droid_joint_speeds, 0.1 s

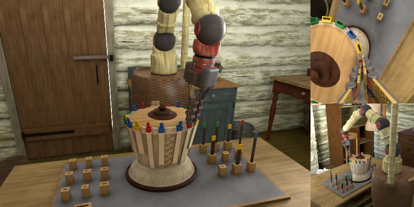R joints 19 31 24 76 -7 58 64, 618 -232 286, -17 -5 -98, 97 19 -18, 2. Torso joints 410. Base. Camera 1141 -642 551, -84 44 -32, 47 88 0

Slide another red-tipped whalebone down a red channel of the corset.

[0.00, 0.00, 0.00, 0.00, 0.00, 0.00, 0.00, 0.91, 0.000, 0.000, 0.000, 0.00]
